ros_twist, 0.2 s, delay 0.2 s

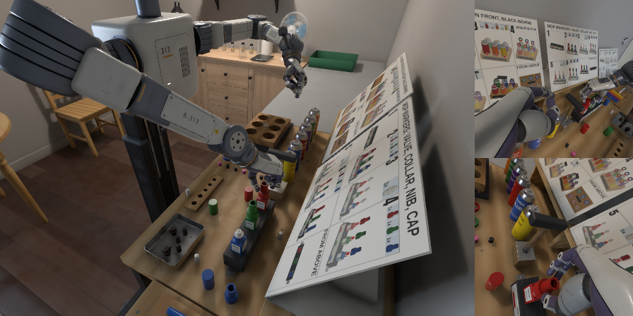R 521 -157 132, 3 3 -100, 65 76 4, 28, tips 15 26 124, 24 68 125, 6 68 125, -10 40 66, -21 39 59. L 455 154 284, -26 -72 -64, -94 34 0, 0, tips 33 -78 95, 28 -110 121, 5 -40 64, -9 -38 59, -22 -37 55. Base. Camera 684 -635 601, -37 71 -60, 89 46 -1

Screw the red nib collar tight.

right_twist: {linear: {x: 0.002, y: 0.000, z: 0.002}, angular: {x: -0.01, y: -0.01, z: 0.47}}
right_gripper: {position: 0.028}
right_thumb: {thumb_x: 0.000, thumb_y: 0.000, thumb_z: 0.000}
right_index: {index_x: 0.000, index_y: 0.000, index_z: 0.000}
right_middle: {middle_x: 0.000, middle_y: 0.000, middle_z: 0.000}
right_ring: {ring_x: 0.000, ring_y: 0.000, ring_z: 0.000}
right_little: {little_x: 0.000, little_y: 0.000, little_z: 0.000}
left_twist: {linear: {x: 0.000, y: 0.000, z: 0.000}, angular: {x: 0.00, y: 0.00, z: 0.00}}
left_gripper: {position: 0.000}
left_thumb: {thumb_x: 0.000, thumb_y: 0.000, thumb_z: 0.000}
left_index: {index_x: 0.000, index_y: 0.000, index_z: 0.000}
left_middle: {middle_x: 0.000, middle_y: 0.000, middle_z: 0.000}
left_ring: {ring_x: 0.000, ring_y: 0.000, ring_z: 0.000}
left_little: {little_x: 0.000, little_y: 0.000, little_z: 0.000}
cmd_vel: {linear: {x: 0.000, y: 0.000}, angular: {z: 0.00}}
